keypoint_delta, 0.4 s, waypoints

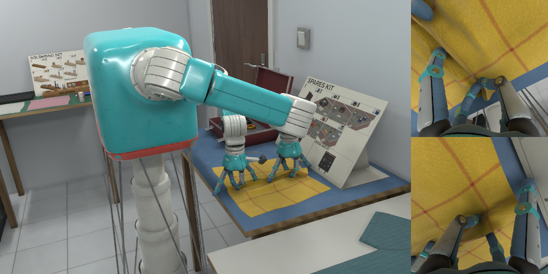R 242 607 1115, 1 100 0, 46 0 -89, 0, tips 0 -5 123, 88 0 116, 0 8 123, -84 0 118. L 56 609 1051, -1 100 0, 46 1 -89, 0, tips 0 6 120, 76 0 122, 0 -5 119, -81 0 120. Base. Camera 620, -3 37 93, 100 7 0

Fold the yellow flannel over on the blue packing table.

R500503498500501499500500499t500527477i498500502m500464465r499500499 L501499500499500500499500500t500480484i500500500m500527476r497500498 B500500500
